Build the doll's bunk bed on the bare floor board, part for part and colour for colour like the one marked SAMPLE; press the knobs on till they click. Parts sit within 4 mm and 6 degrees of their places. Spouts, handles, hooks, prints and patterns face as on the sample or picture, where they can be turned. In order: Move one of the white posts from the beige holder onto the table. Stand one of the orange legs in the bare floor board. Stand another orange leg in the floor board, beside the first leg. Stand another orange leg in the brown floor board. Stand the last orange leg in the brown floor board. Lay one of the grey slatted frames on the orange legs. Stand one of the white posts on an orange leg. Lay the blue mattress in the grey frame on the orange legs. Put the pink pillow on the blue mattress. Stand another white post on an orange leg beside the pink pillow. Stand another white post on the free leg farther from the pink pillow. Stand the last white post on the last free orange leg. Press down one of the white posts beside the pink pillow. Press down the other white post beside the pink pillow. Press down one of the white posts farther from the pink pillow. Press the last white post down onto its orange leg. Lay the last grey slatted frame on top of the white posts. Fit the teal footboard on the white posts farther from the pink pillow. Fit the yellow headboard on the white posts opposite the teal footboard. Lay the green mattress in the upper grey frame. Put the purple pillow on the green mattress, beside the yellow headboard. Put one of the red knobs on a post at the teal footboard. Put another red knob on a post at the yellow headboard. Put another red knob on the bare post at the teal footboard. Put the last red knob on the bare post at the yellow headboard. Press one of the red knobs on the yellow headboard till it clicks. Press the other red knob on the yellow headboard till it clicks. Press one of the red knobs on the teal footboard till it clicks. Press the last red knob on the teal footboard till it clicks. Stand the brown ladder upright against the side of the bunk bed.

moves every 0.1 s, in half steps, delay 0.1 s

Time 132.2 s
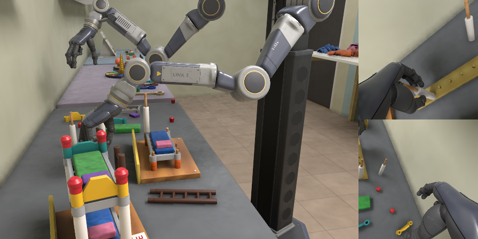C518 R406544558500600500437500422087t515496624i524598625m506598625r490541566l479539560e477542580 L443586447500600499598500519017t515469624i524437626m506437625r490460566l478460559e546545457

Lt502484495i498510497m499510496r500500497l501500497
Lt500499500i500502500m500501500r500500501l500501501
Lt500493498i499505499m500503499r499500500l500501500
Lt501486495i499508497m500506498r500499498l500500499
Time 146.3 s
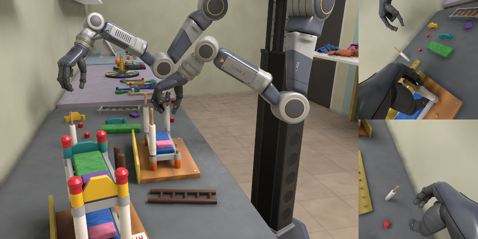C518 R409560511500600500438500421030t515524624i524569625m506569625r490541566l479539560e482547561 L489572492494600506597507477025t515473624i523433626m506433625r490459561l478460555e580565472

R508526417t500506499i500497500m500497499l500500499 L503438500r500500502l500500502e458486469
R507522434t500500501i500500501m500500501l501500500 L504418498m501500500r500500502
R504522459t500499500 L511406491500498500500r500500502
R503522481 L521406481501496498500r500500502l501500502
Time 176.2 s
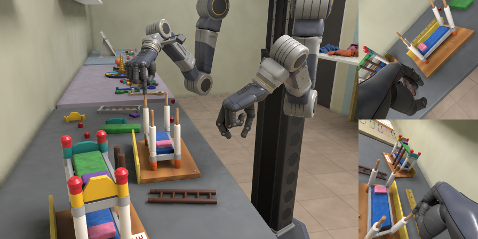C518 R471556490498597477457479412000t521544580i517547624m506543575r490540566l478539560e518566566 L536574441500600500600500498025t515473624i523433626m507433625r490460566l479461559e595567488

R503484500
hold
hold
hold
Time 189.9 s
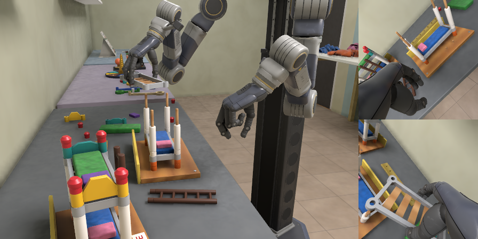C518 R471549501500600500413500451071t515506625i524592626m506592625r490542556l478542551e486551566 L536574441500600500600500498025t515473624i523433626m507433625r490460566l479461559e595567488

R536492422498522499500e399388442
R532492430500524500500e412374437
R534492424498526499500e446380413
R535492419498526499500e478400404
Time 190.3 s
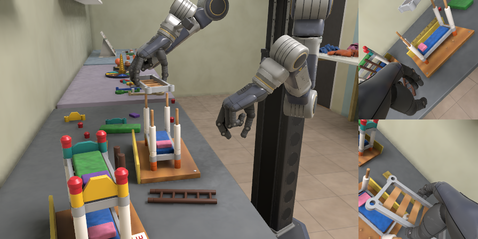C518 R479547483499600500406499467071t515506625i524592626m506592625r490542556l478542551e468526550 L535574441500600500600500498025t515473624i523433626m507433625r490460566l479461559e595567489

R531502431498522499500e498432419
R523514452498514499500e506458447
R512526476498508499500e504480477
R505528494e498486496
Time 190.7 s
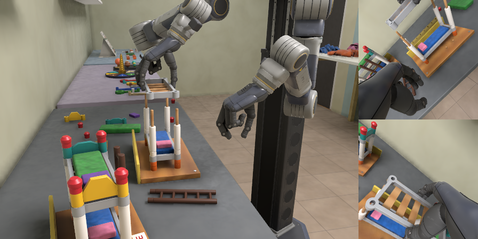C518 R485549469500600500402500481071t515506625i524592626m506592625r490542556l478542551e469516537 L536574441500600500600500498025t515473624i523433626m507433625r490460566l479461559e595567488

R502520501e495488503
R499508502e494484500
Re496492502
hold
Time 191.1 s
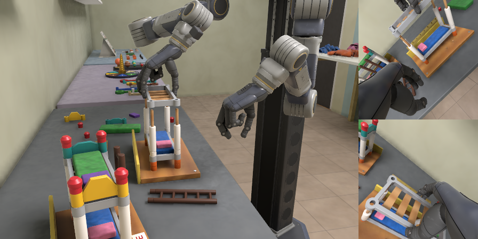C518 R485553469500600500402500482071t515506625i524592626m506592625r490542556l478542551e468513538 L536574441500600500600500498025t515473624i523433626m507433625r490460566l479461559e595567488

hold
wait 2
R502500504
R500500506
hold
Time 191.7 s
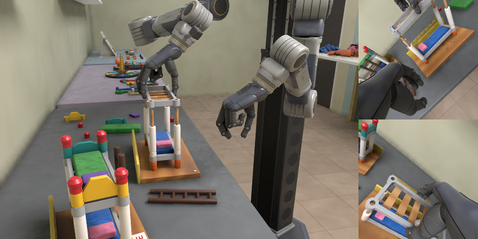C518 R485553469500600500402500481071t515506625i524592626m506592625r490542556l478542551e467513538 L536574441500600500600500498025t515473624i523433626m507433625r490460566l479461559e595567488

hold
hold
R506500502e498494499
R507504504498500499500e496490502
R506506502e495488503
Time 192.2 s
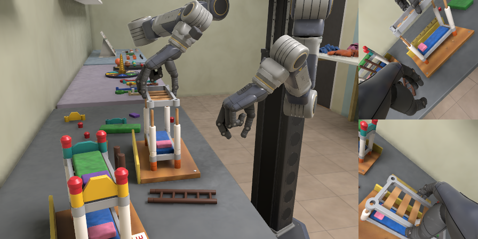C518 R485554469500600500402500481071t515506625i524592626m506592625r490542556l478542551e467512538 L536574441500600500600500498025t515473624i523433626m507433625r490460566l479461559e595567488

R502508501498500499500e497488500
R502512501
R500516503
hold
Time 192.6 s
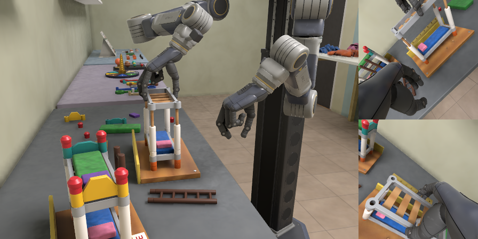C518 R485556469501600499402501481071t515506625i524592626m506592625r490542556l478542551e467512539 L536574441500600500600500498025t515473624i523433626m507433625r490460566l479461559e595567488

hold
R502500501
hold
hold
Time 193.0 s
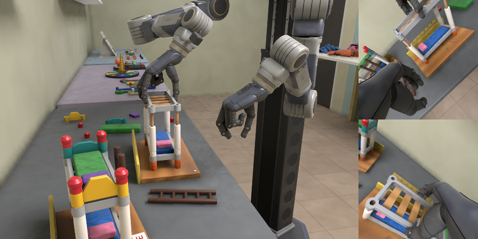C518 R485557470501600499402501481071t516506625i524592626m506592625r490542556l478542551e467512539 L536574441500600500600500498025t515473624i523433626m507433625r490460566l479461559e595567488

hold
R502508501
R500518503
R500530503
R500538500
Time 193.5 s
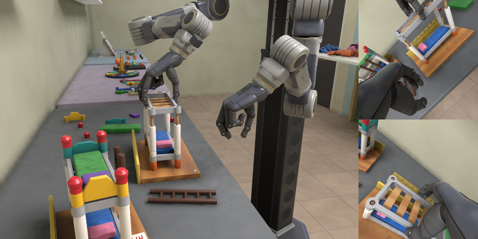C518 R485560470501600499402501481071t516506625i524592626m506592625r490542556l478542551e467514540 L536574441500600500600500498025t515473624i523433626m507433625r490460566l479461559e595567488

R500536500
R502524501e502506501
R500512503
hold
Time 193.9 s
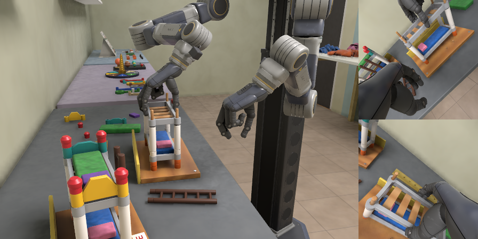C518 R485567469501600499402501481071t516506625i524592626m506592625r490542556l478542551e467516540 L536574441500600500600500498025t515473624i523433626m507433625r490460566l479461559e595567488

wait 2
Rt500510500i500495500m500495500
Rt500501500i500500501m500499500
Rt500499500i500502500m500502500
Rt500498500i500503500m500503500
Rt500497500i500504500m500504500
Rt500492500i500505500m500505500r500499502l500499501
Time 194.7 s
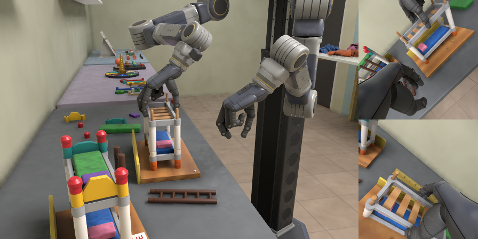C518 R485567469501600499402501481076t515503625i524594626m506594625r490542556l478542551e467516540 L536574441500600500600500498025t515473624i523433626m507433625r490460566l479461559e595567488

Rt500493500i500503500m500503500r500498506l501497503
Ri500500499r500499505l500499504
Rl501498504
Rr500500502l501499506
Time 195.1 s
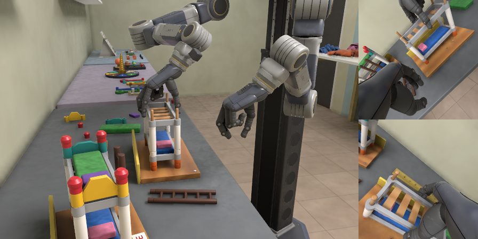C518 R485567469501600499402501481086t515496624i524597626m506598625r490540561l478540554e467516540 L536574441500600500600500498025t515473624i523433626m507433625r490460566l479461559e595567488

Rr500500502
hold
R502492501r500500502
R502480501r500500502
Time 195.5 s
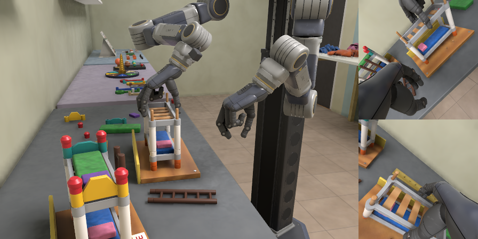C518 R485567469501600499402501481086t515496624i524597625m506598625r490541563l479539559e467516540 L536574441500600500600500498025t515473624i523433626m507433625r490460566l479461559e595567488

R502472501r500500502
R502470501r500500502
R502476501
R502488501
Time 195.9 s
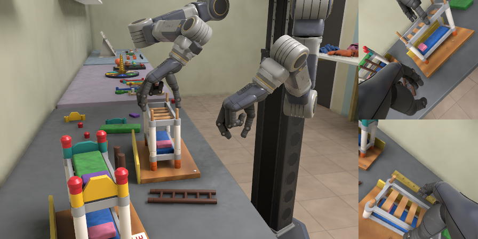C518 R485562469501600499402501481086t515496624i524597625m506598625r490540565l479539559e467515540 L536574441500600500600500498025t515473624i523433626m507433625r490460566l479461559e595567488

hold
hold
L502486501
L502472501
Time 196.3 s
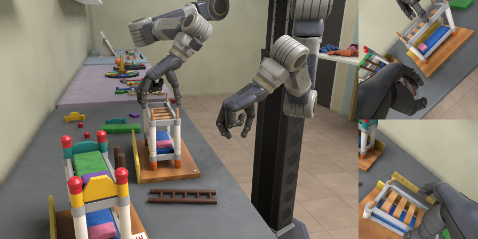C518 R485561469501600499402501481086t515496624i524597625m506598625r490540566l479539559e467514539 L536574441500600500600500498025t515473624i523433626m507433625r490460566l479461559e595567488

L500458503
L500448503
L502454501
L502468501
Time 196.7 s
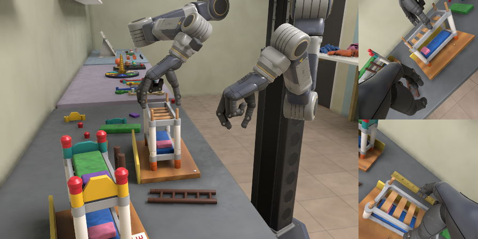C518 R485561469501600499402501481086t515496624i524597625m506598625r490540566l479539559e467514539 L536566441500600500600500498025t515473624i523433626m507433625r490460566l479461559e593567481

L503482503
hold
hold
hold
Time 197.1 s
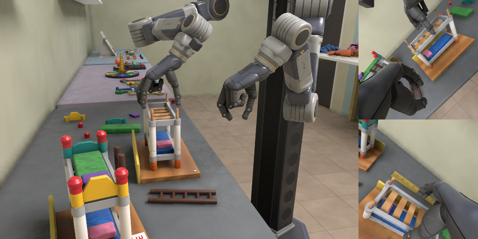C518 R485561469501600499402501481086t515496624i524597625m506598625r490540566l479539559e467514539 L536561441500600500600500498025t515473624i523433626m507433625r490460566l479461559e591567477

R502480501 L500482500
R502462501e497474492 L499462502
R502450501e491454492 L499448502499500502500e499488431
R502446501e490440494 L499444502e525478408
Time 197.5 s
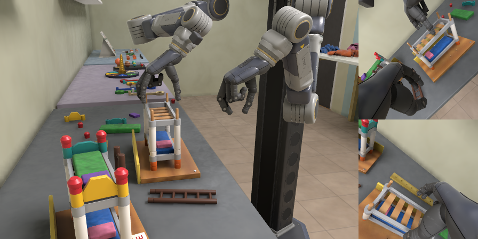C518 R485554469501600499402501481086t515496624i524597625m506598625r490540566l479539559e466509538 L535554441500600500600500498025t515473624i523433626m507433625r490460566l479461559e590566469

R503444503e491434495 L504444501e534468397
R503448503e494434495 L504448501e529464406
R500454503e497440497 L503452503e518462421
R500468503e498458499 L500466503e509472447
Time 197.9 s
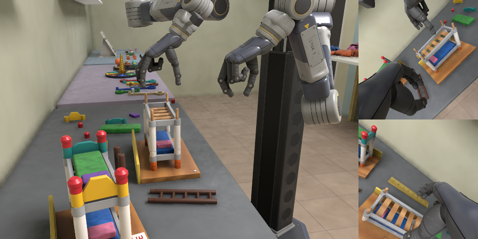C518 R485543469501600499402501481086t515496624i524597625m506598625r490540566l479539559e464495537 L536543441500600500600500498025t515473624i523433626m507433625r490460566l479461559e596559449

Re500482500 Le503488479
R500496503
hold
hold
B500495503
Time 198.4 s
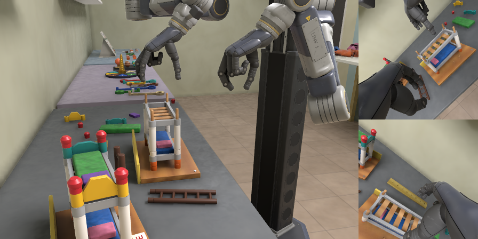C518 R485541469501600499402501481086t515496624i524597625m506598625r490540566l479539559e464492538 L536542441500600500600500498025t515473624i523433626m507433625r490460566l479461559e597557446

B501483512
R499500504 B503467522
L495496512498500499500 B504454530
B505449532
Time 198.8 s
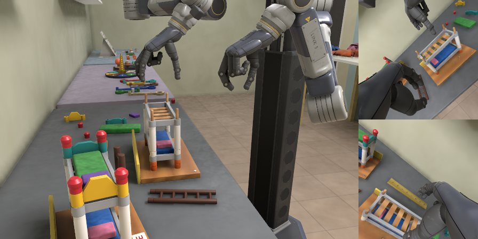C518 R483541472501600499403501477086t515496624i524597625m506598625r490540566l479539559e456493541 L535542445499600500600501503025t515473624i523433626m507433625r490460566l479461559e594557456

B504452530
B503463524
B502479515
hold
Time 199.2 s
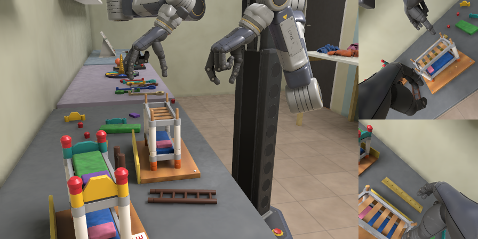C518 R475541480502600498405501469086t515496624i524597625m506598625r490540566l479539559e447493544 L529541458501600499599500510025t515473624i523433626m507433625r490460566l479461559e590557469

hold
L505500497
hold
hold
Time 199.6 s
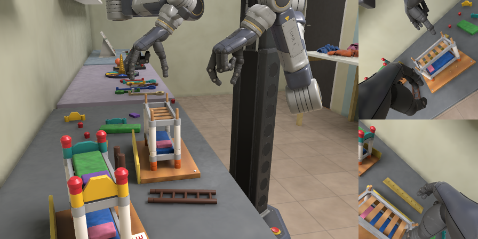C518 R476541478501600499405501468086t515496624i524597625m506598625r490540566l479539559e446492543 L530542457500600500599500511025t515473624i523433626m507433625r490460566l479461559e589557470

hold
hold
hold
hold
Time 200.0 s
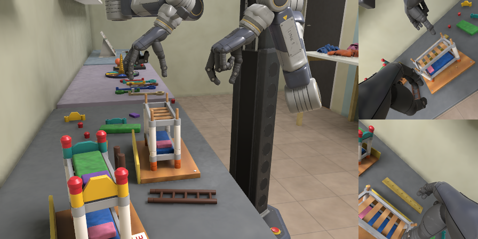C518 R475541479501600499405501469086t515496624i524597625m506598625r490540566l479539559e446493544 L529541458500600500599500511025t515473624i523433626m507433625r490460566l479461559e589557470

hold
R498490506500498500500e496490505
R496482510500496500500e492482512
R498484509e495506509
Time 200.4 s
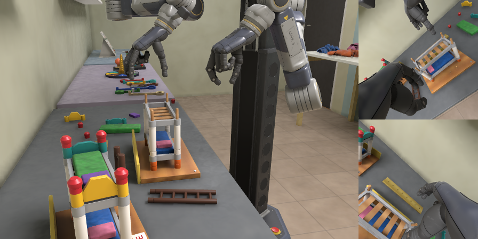C518 R475540479501600499405501468086t515496624i524597625m506598625r490540566l479539559e445490545 L529541457500600500599500511025t515473624i523433626m507433625r490460566l479461559e589557471

Re499538502
Re505558497
Re508560497 Le500498503
R494506513500494500500t500508500i500490500m500491500e499550513
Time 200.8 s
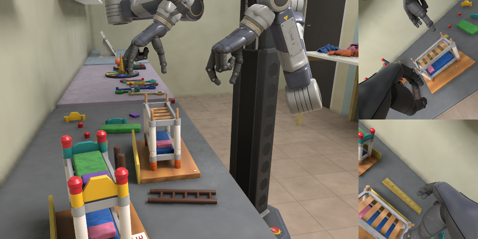C518 R475539479502600499406501467086t515496624i524597625m506598625r490540566l479539559e446501544 L529541457500600500599500511025t515473624i523433626m507433625r490460566l479461559e589557471

R485516529500486500500t500512500i500486500m500488500e483534538
R475524547499476502500i500487500m500488500e467518569
R469536560499468502500t499510500i500487500m500488500e460518595
R465542568500464500500t500511500i500487500m500488500
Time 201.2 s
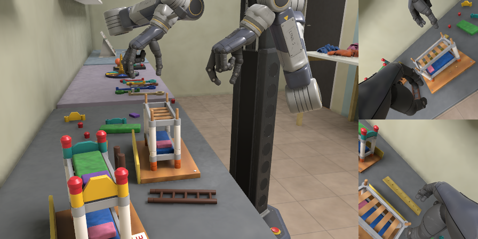C518 R471543486501600499411500454063t515507625i524584625m506586625r490540566l479539559e440507558 L530542457500600500599500511025t515473624i523433626m507433625r490460566l479461559e589557470

R464546569500464500500t500510500i500488500m500488500
R464546569500464500500t500510500i500488500m500488500e484520637
R465546571500462500500t500510500i500496500m500489500e498514646
R465546571500462500500t500510500i500496500m500495500e512510648
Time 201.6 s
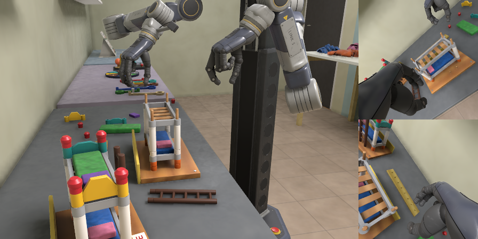C518 R463553501501600500427500432036t515519625i524569625m506571625r490540566l479539559e436511588 L529541457500600500599500511025t515473624i523433626m507433625r490460566l479461559e589557470

R464546569500464500500t500500499i500499500m500499500e525504646
R462544568500464500500t500504499i499494500m500497499r500500499l500500499
R464544569500462500500t500503500i500498500m500498500r500500501l500501500
R464546569500462500500t500506499m500497499r501500500
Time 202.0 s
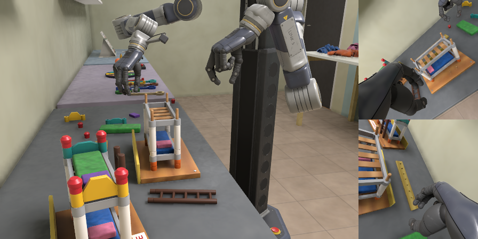C518 R455563516501600500449501414026t515524624i523565625m506566625r490540565l479539559e444510617 L529541458500600500599500511025t515473624i523433626m507433625r490460566l479461559e589557470

R464546569500462500500t501513497i500496498m500495498r500500498l500501498e540448585
R465544568500462500500t500502500i500499500m500499500r500499500l501500500
R465544565499462502500t500506498i499496499m500497499r500500499l500500499
R466542561499466502500t499494502i500503501m500503502r500500502l500500501
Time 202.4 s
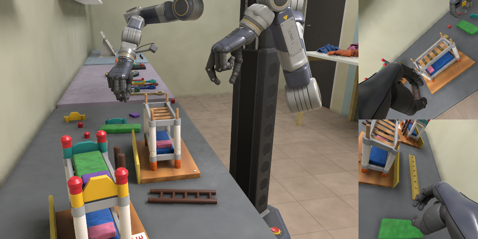C518 R447574531501600501475501403015t516533623i524562625m506563624r490540565l479540558e451498632 L529541458500600500599500511025t515473624i523433626m507433625r490460566l479461559e589557470

R466536558499470502500l500500501e516472522
R468534555499470502500m500503501r500500501e534534534
R471538557500466500500e544574535
R472540560500464500500
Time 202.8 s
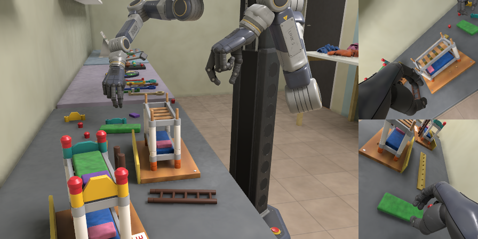C518 R439582543500600500498500400021t515528624i523565625m506565625r490540566l479539559e458502639 L529542457500600500599500511025t515473624i523433626m507433625r490460566l479461559e589557470

R473536556499466502500
R476532546499472502500
R485528529502482501500
R494526516502490501500
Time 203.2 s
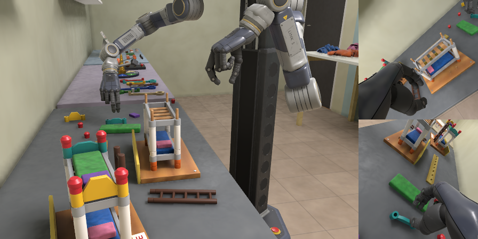C518 R433590555500600499520499402022t515528624i523565625m506565625r490540566l479539559e463512640 L529541458500600500599500511025t515473624i523433626m507433625r490460566l479461559e589557470

R500516506
hold
hold
hold
hold
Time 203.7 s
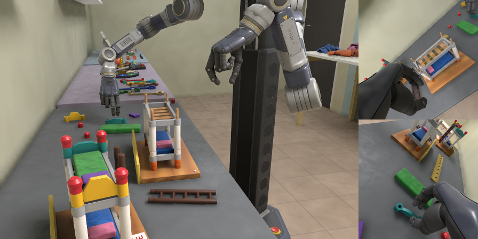C518 R433593556500600500523500403022t515528624i523565625m506565625r490540566l479539559e463513640 L529541458500600500599500511025t515473624i523433626m507433625r490460566l479461559e589557470

R501498498
hold
R501498498
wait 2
R503510500
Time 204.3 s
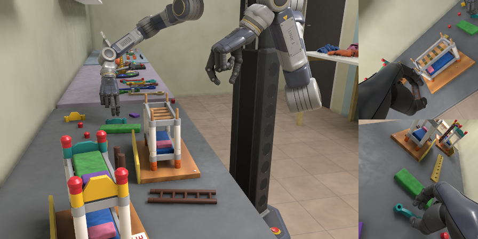C518 R433593555500600500523500403022t515528624i523565625m506565625r490540566l479539559e463513640 L529541458500600500599500511025t515473624i523433626m507433625r490460566l479461559e589557470

R503520500e497508495
R503526500500502500500
R503526500
R503524500
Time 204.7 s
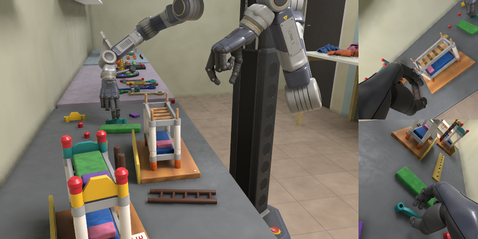C518 R433598555500600500522500402022t515528624i523565625m506565625r490540566l479539559e463516639 L529541458500600500599500511025t515473624i523433626m507433625r490460566l479461559e589557470

R503518500
R502510501
hold
hold
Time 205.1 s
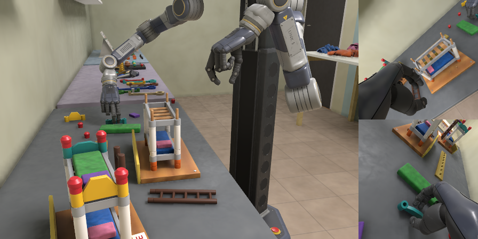C518 R433601555500600500522500402022t515528624i523565625m506565625r490540566l479539559e463518638 L529541458500600500599500511025t515473624i523433626m507433625r490460566l479461559e589557470

R503498500t500505500i500497500m500496500
Rt500506500i500496500m500495500
Ri500496500
Rt500505500i500496500m500495500
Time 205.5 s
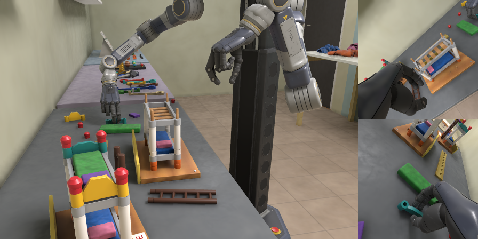C518 R433601555500600500522500402013t515533624i523561625m506561625r490540566l479539559e463518638 L529541458500600500599500511025t515473624i523433626m507433625r490460566l479461559e589557470

Rt500504500i500496500m500495500
Rt500505500i500496500m500495500
Rt500505500i500495500m500495500
Rt500500499i500495500m500500499
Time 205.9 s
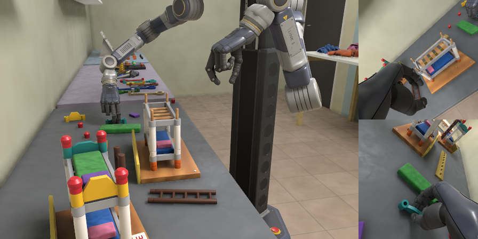C518 R433601555500600500522500402006t515536625i524558625m506557626r490540566l479539559e463518638 L529541458500600500599500511025t515473624i523433626m507433625r490460566l479461559e589557470

Rt500505498i500499499m500498499
Rt501513495i499496498m499495497r500500498l500500498
Rt503521493i498494497m499491496r500500497
Rt503520492i498492496m499490495l501500497
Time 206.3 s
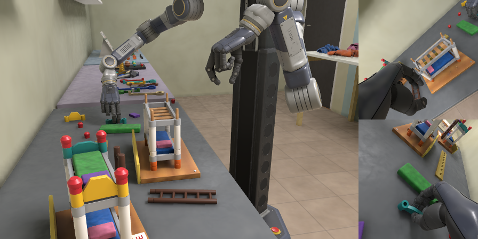C518 R433601555500600500522500402004t515538624i524557625m506556625r490540565l479540558e463518638 L529541458500600500599500511025t515473624i523433626m507433625r490460566l479461559e589557470

R502496501t502519493i498491497r500500497
R503482500r500500497l501501498
R503464497t502518493l500500498
R512442486i498490496r500500497l500500498e489460506
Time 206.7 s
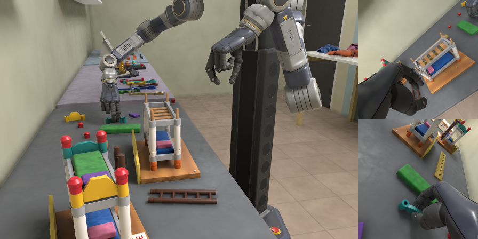C518 R433598555500600500522500402003t515539624i523557625m506556625r490540561l479540555e463516639 L529541458500600500599500511025t515473624i523433626m507433625r490460566l479461559e589557470

R524428473e482448503
R538432453r500500497l500501498e474450493
R548442436
R554448428500502500500
